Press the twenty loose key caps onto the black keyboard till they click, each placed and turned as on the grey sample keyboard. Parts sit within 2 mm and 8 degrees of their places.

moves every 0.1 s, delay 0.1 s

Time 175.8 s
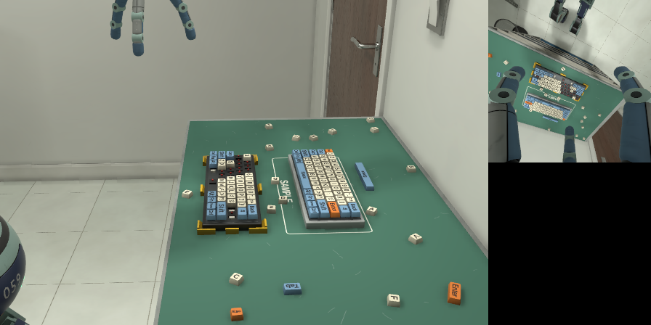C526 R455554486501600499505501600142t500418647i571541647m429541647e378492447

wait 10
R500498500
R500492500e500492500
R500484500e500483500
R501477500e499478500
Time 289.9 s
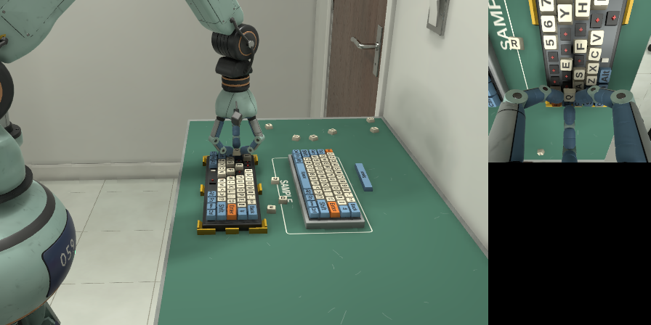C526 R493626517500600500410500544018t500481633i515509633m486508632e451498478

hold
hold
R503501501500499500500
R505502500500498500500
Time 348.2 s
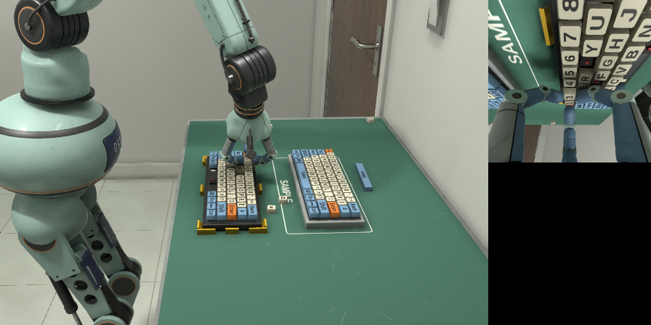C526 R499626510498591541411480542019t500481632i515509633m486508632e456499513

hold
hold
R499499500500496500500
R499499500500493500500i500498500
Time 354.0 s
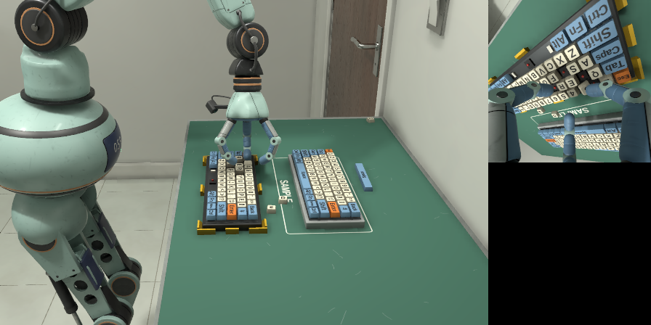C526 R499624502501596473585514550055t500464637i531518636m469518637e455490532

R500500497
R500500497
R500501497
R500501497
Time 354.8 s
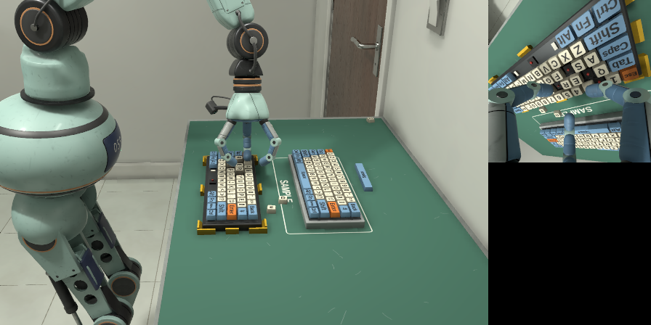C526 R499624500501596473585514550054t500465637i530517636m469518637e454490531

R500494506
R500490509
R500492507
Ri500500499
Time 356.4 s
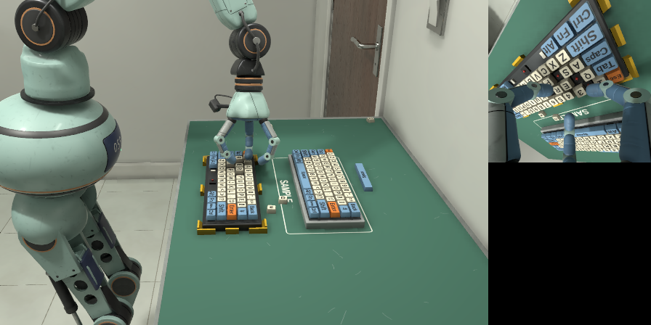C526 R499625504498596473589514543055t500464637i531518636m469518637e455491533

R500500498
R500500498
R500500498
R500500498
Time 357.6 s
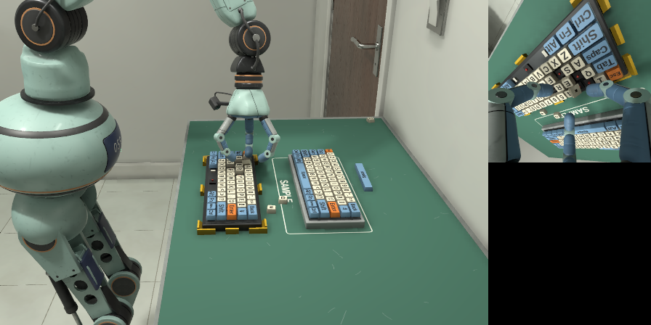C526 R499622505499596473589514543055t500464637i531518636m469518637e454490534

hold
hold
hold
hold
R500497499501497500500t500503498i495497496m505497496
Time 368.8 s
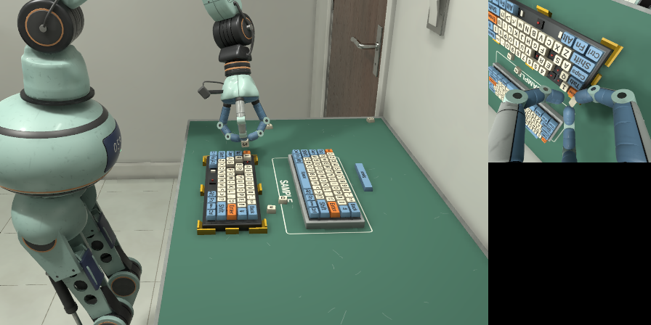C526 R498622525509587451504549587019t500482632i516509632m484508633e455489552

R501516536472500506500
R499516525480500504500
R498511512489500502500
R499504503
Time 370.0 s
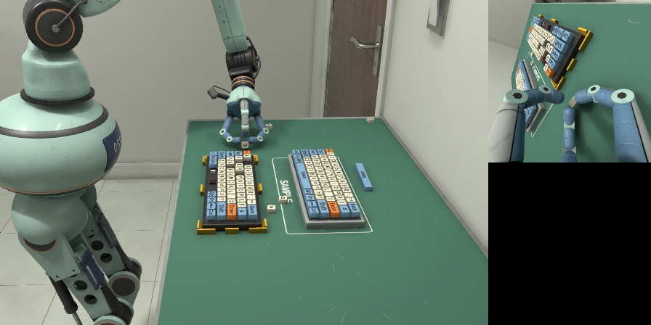C526 R498630541503557418498582557019t500482632i516509632m484508633e467513578

hold
R500501501
R500501502
Rm502499499
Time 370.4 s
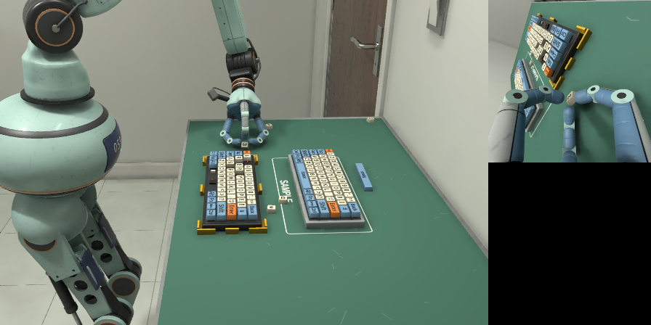C526 R498631541503557418498582557018t500482632i515508632m486508632e468514578

R500500501
Rt500502501i500500501m500500501
Rt500501500i499499500m501500500
hold
R500499500501500500500t500494500i506503500m494504500
R500495500503502500500t500491501i509505501m491505501
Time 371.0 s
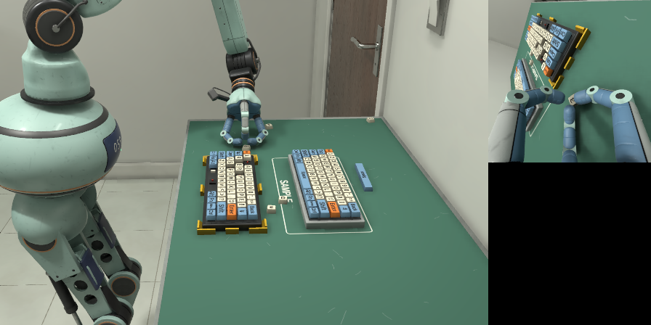C526 R498631542503557418498582557016t500483632i514508632m487508632e468514579

R501491499507506500500
R502491498516514499500
R504494497524521498500
R506495495531526494500
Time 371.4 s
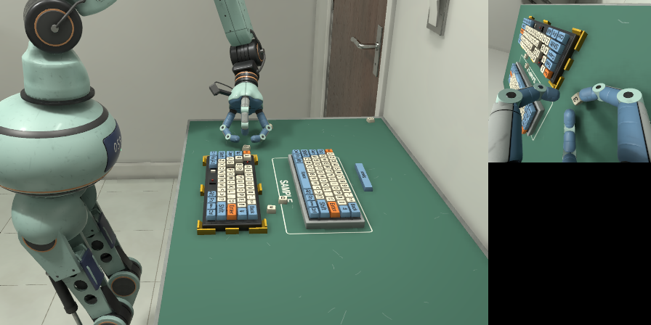C526 R498628542495567426505574567034t500475633i522512633m479512633e466508573

R506496495534529490500
R505496495534530486500
R504497495532530483500
R503498496525524484500
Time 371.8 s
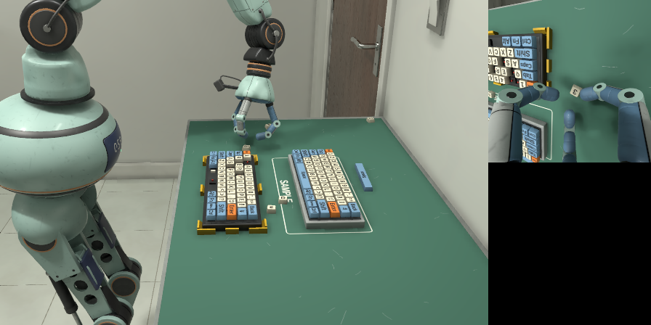C526 R500627541485595471546532583035t500474633i523513633m478513633e461496554

R502500497517518487500
R501501498509510493500
hold
hold
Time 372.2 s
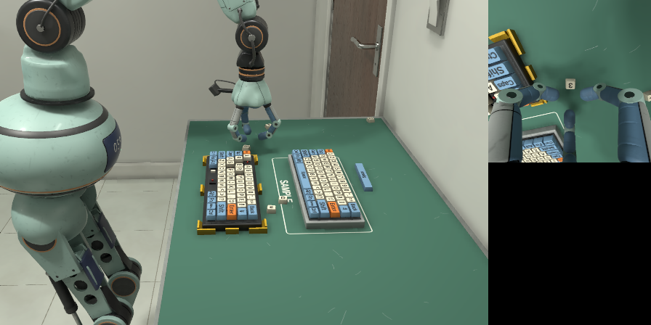C526 R502627540500600500570500571035t500474633i523513633m478513633e456490544

hold
R499512501t500506500i495497500m505497500
R498522501
R498520501t500505500i495497500m505497500
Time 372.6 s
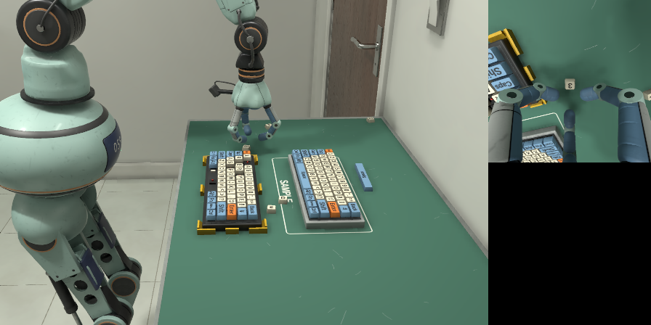C526 R501629541500600500570500571033t500476633i522512633m479512633e457491544

R499511500t500504499i495497499m505497499
R499505500t500503500i496498500
Rt500503500
Rt500499499i499499499
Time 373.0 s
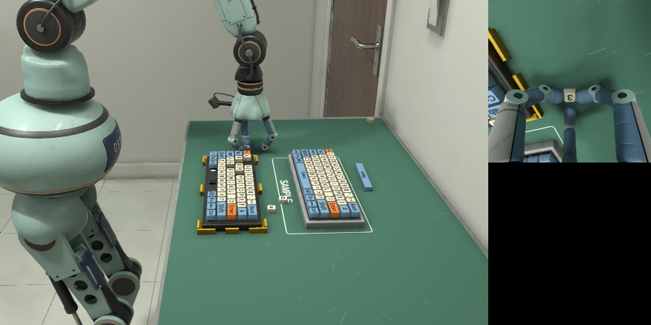C526 R501635541500600500570500571020t500482633i516509633m485508632e461495543

hold
Rt500501499i497498498m502499499
Ri498499500
R500499500
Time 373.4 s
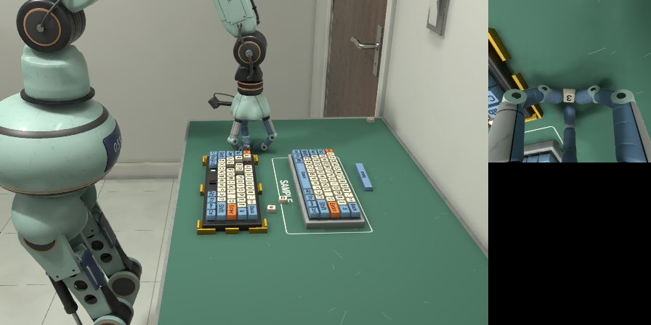C526 R501635541500600500570500571018t500481632i515509632m487508632e461495543

R500493499i499498499m501500500
R500486497500499500500
R501480489500496500500
R501477479500493500500
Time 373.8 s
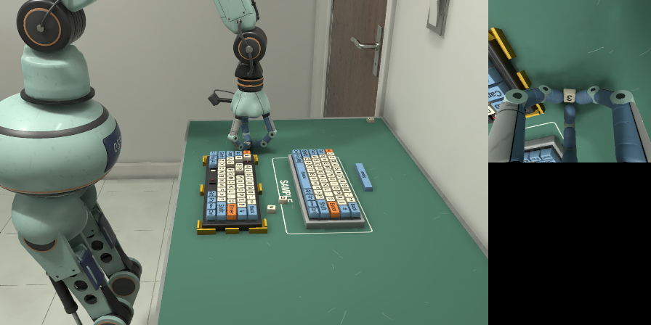C526 R501632540500600500570500571017t500482633i514509633m488507632e459493543

R501480466500490500500
R501484455500487500500
R501492450500485500500
R501499451499485500500
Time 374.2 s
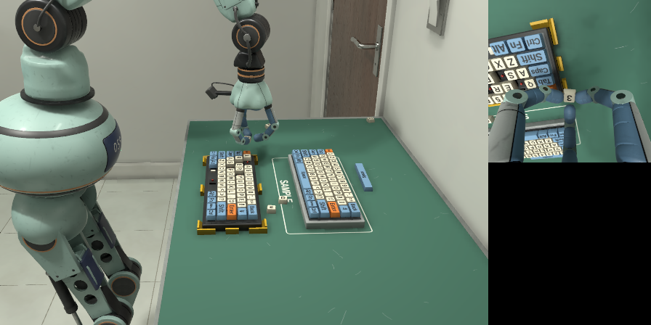C526 R501623526500600501559499581017t500482633i514509633m488507632e454489536

R501506461499488500500
R500510472500492500500
R500508486499496500500
R500503496
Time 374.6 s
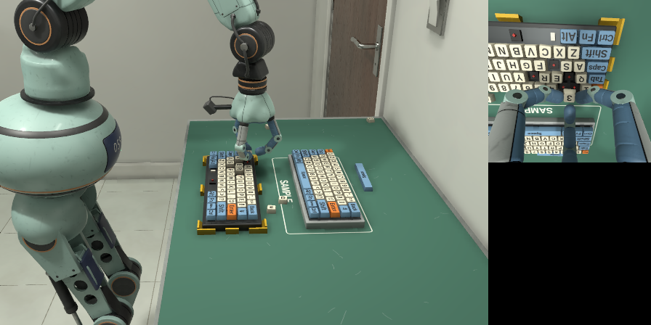C526 R502625509500600501543499590017t500482633i514509633m488507632e455491527

hold
hold
R499504500500499500500
R499507499500498500500
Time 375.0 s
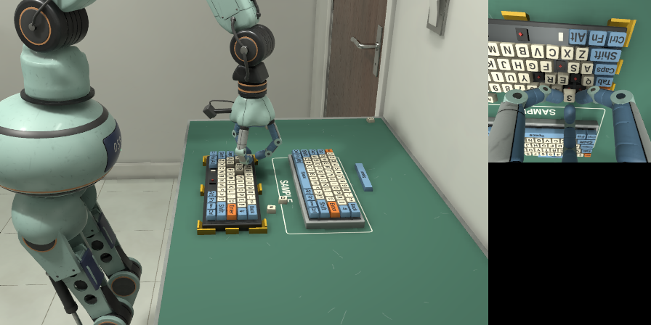C526 R501626508500600500542500591017t500482633i514509633m488507632e455492526

R499505499
R500502500
hold
hold
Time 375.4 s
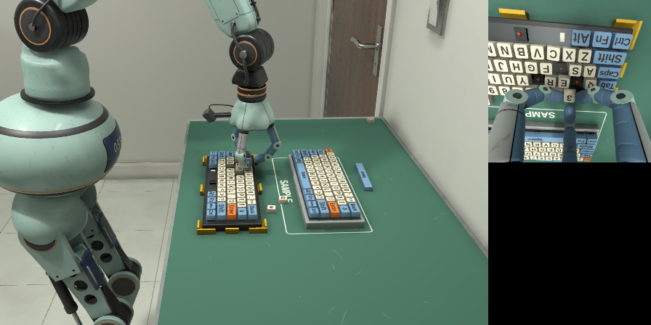C526 R501628508500600500540500591017t500482633i515509633m488507632e456493526

Ri499498499
Rt500501500i500499500
Rt500499500i501501500m499501500
Rt500497500i502501500m497501500
hold
Ri502501500
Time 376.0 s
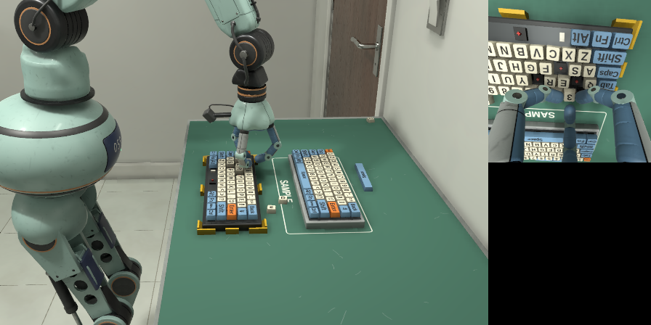C526 R501628508500600500540500591020t500480633i516510633m486508632e456493526

hold
R500498500
R500496500
Rt500501500m498501500
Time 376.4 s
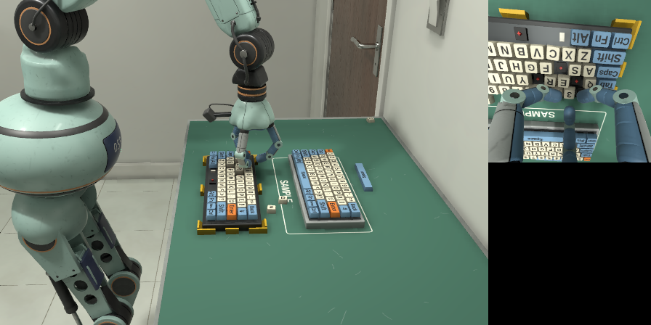C526 R501627508500600500540500591023t500479633i517511633m485508632e456493526

hold
Ri500499500m498501501
Rm499501501
Rt500505500i496497500m504498501
R499500500i495497500
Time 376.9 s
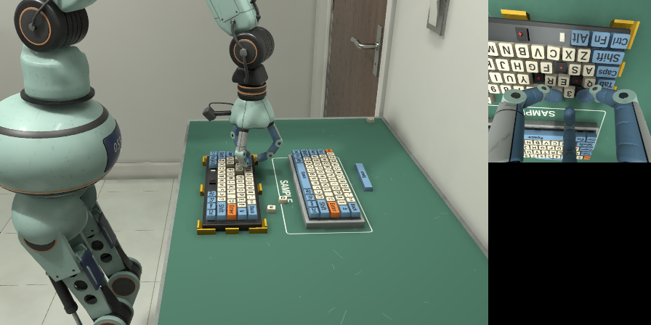C526 R501627508500600500540500591023t500480633i517510633m483510632e455493526

R498500499t500505500m504498500
R497500499t500504500i495497500m505497500
R496500499t500504500i495497500m505497500
Rt500504500i495497500m505497500
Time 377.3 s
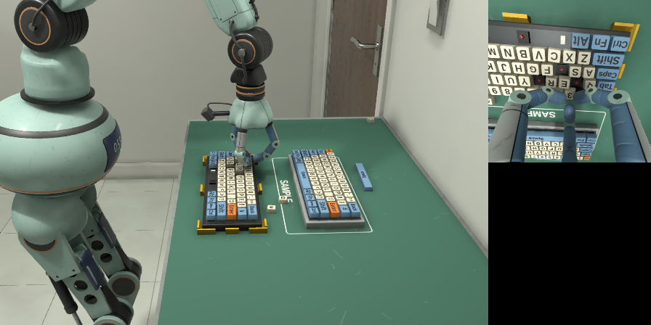C526 R500627507500600500540500591011t500486633i511507633m489507633e455492526

R498500500t500505500i495497500m505497500
R498500500t500505500i495497500m505497500
Rt500505500
R499502499t500501499i498499498m502499498
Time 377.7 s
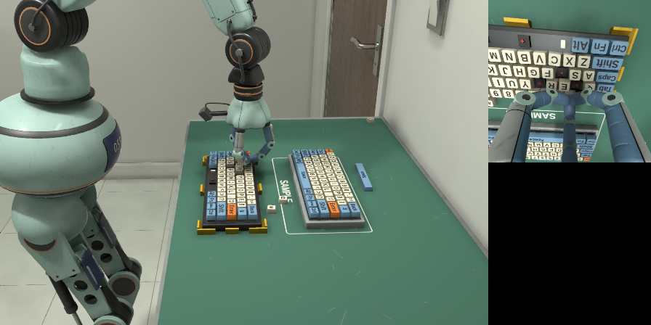C526 R499627507500600500540500591000t500491633i507504634m493504634e455492526

R500504500t500503498i495497496m505497496
R500508500i494497496
R500510500
R500510500t500506497i492495495m508496495
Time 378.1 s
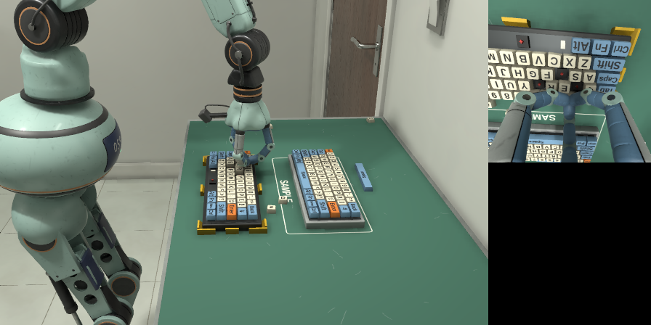C526 R499628507500600500540500591000t500492633i507504633m493503633e455492526

Rt500508495i488494492m512494492
hold
hold
R501498504501497500500t500506496i491495494m510495494
R502488510501493500500t500496499i501501498m500501498
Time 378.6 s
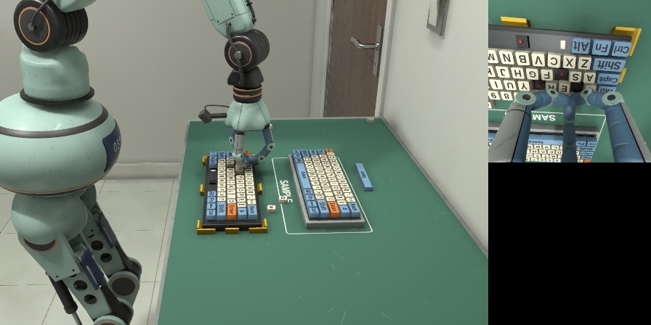C526 R499628507500600500540500592000t500492633i506504633m493503633e455493526

R505484524500484500500t500486501i512507499m488508499
R506488539499474500500t500482501i516509500m484510500
R509494551500466500500i514508501
R511496558500461500500
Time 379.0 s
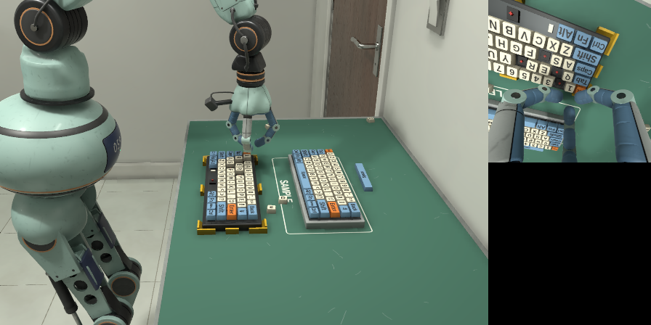C526 R501622520500600500511500599026t500478633i517510632m482510632e453489532

R512498560500459500500m497502500
R511500560501459500500
R510502560501459500500
R511502559501460500500
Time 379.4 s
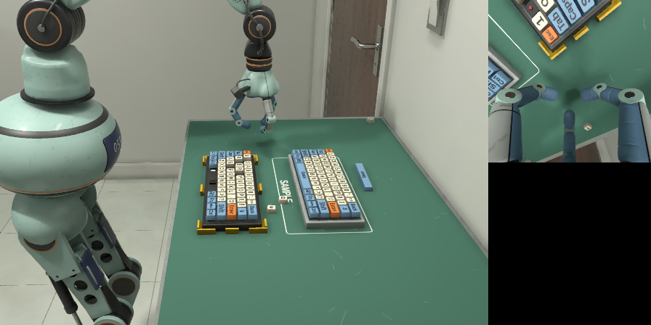C526 R507622547500600499450500587036t500474633i522513632m477513632e455489546

R511504561501459500500
R511507558501460499500
R508510548501467499500
R506511536501476500500
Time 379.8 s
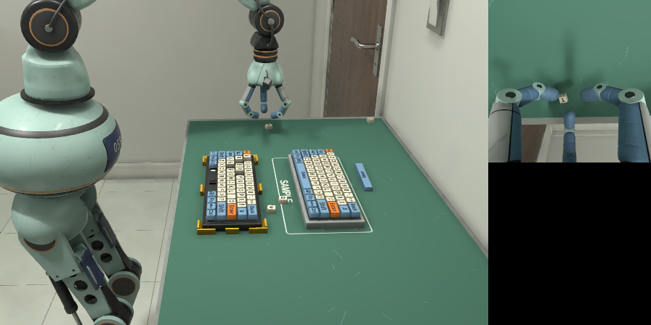C526 R512624572500600500410500543036t500474633i522513632m477513632e458493559

R504507519501487500500
hold
hold
hold
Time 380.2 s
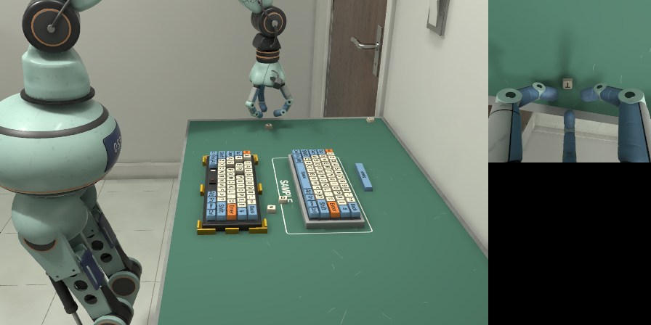C526 R513627579500600500404500527036t500474633i522513632m477513632e460497564

hold
hold
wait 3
R503512499t500507499i491495500m509495500
R504523499
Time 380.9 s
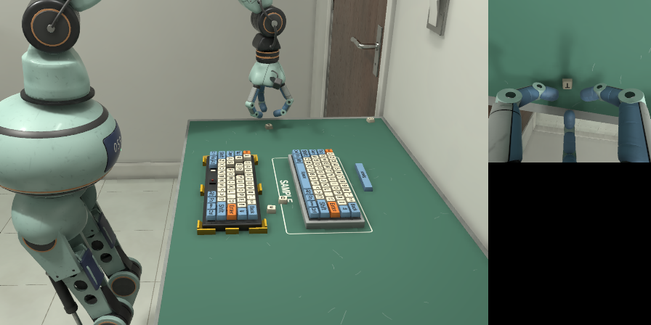C526 R513627579500600500404500527036t500474633i522513632m477513632e460497564

R503521500t500506500i496498500m505498500
R501511500t500503500i497498500m503498500
R500505500t500502500
Rt500503500
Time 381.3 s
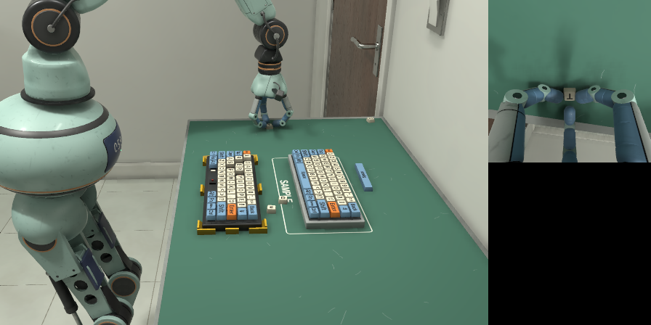C526 R514634579500600500404500527021t500481633i516509633m485509633e464502565

Rt500499500i499499499m501500499
Rt500499499m501500499
hold
Rt500501500i497498499m502499500
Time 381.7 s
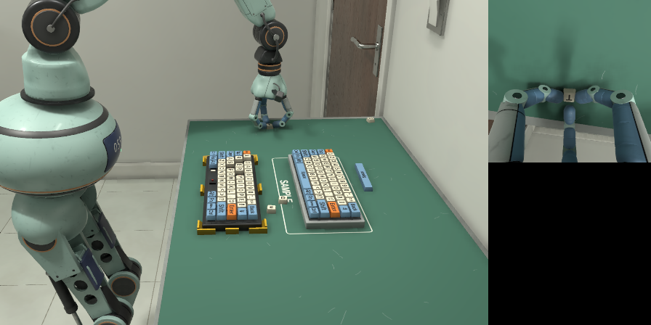C526 R514635579500600500404500527019t500481633i515509633m486508632e464502565

R500499500t500502500
R499493498500502500500
R498486493500504500500i499498499
R496482480500511500500
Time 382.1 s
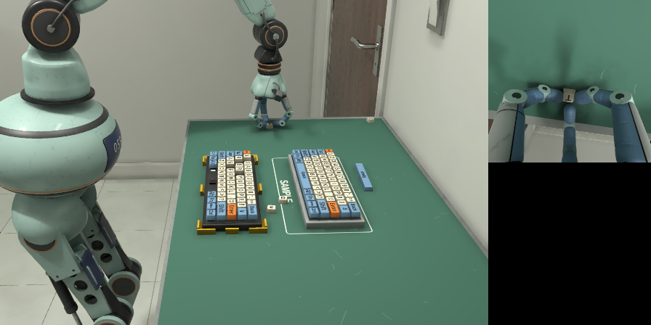C526 R514634579500600500404500528017t500481633i514509633m488507632e464501565

R494482466500519500500
R491483453500527500500
R489487444500533501500
R488490440499536501500
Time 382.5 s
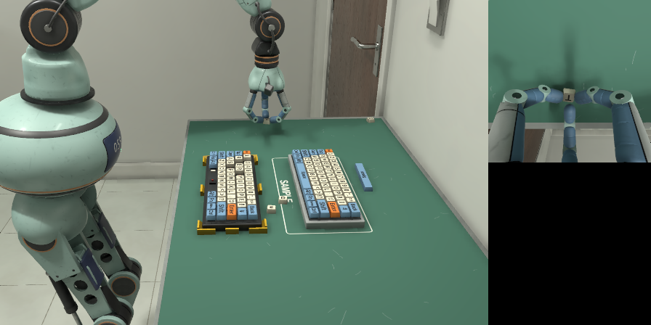C526 R511626565501600501415500553017t500481633i514509633m488507632e459494556

R488493440499535501500
R488495440500535501500
R488497440500535500500
R488499438499536500500
